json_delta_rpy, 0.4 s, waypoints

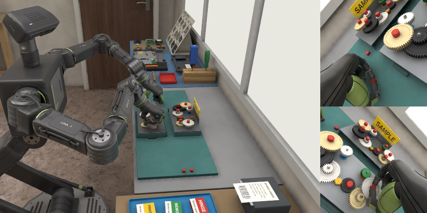R 489 -75 56, 0 0 -100, 99 17 0, 1, tips 19 34 106, 18 57 108, 7 45 63, -10 43 56, -22 42 51. L 513 171 9, -1 0 -100, -94 34 1, 2, tips 18 -34 106, 19 -57 108, 7 -45 66, -10 -42 59, -22 -41 53. Base. Camera 402 -1081 715, 10 87 -49, 99 -10 2

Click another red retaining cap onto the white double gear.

{"right": {"position": {"x": -0.1, "y": 0.6, "z": 2.2}, "rotation": {"roll": -0.2, "pitch": 0.5, "yaw": 0.0}, "grip": 0.00, "thumb": {"thumb_x": 1.4, "thumb_y": 19.8, "thumb_z": -10.7}, "index": {"index_x": 5.0, "index_y": -20.0, "index_z": -13.9}, "middle": {"middle_x": 0.0, "middle_y": 0.0, "middle_z": -0.1}, "ring": {"ring_x": -0.1, "ring_y": 0.1, "ring_z": -0.2}, "little": {"little_x": 1.0, "little_y": -0.3, "little_z": 0.6}}, "left": {"position": {"x": 0.8, "y": 0.1, "z": -0.5}, "grip": 0.00, "thumb": {"thumb_x": 0.6, "thumb_y": -2.1, "thumb_z": -1.1}, "index": {"index_x": 0.7, "index_y": 3.1, "index_z": -1.8}, "middle": {"middle_x": 0.0, "middle_y": 0.0, "middle_z": -1.0}, "ring": {"ring_x": -1.0, "ring_y": 0.0, "ring_z": -1.0}, "little": {"little_x": 0.2, "little_y": 0.0, "little_z": 0.0}}, "base": {"forward": 0.1, "left": 0.3, "turn_left": 0.0}}
